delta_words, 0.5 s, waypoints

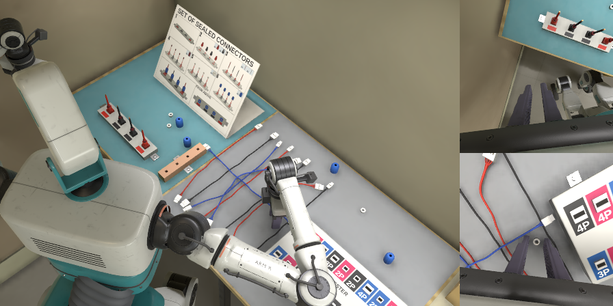R 131 1262 674, 0 100 0, 9 0 -100, 31. L -551 1070 958, 0 100 0, 94 0 -35, 20. Base. Camera 1278, 0 81 59, 100 0 0

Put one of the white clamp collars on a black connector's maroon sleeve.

R left 1 up 8 tipaway 0 close 21 B500500500
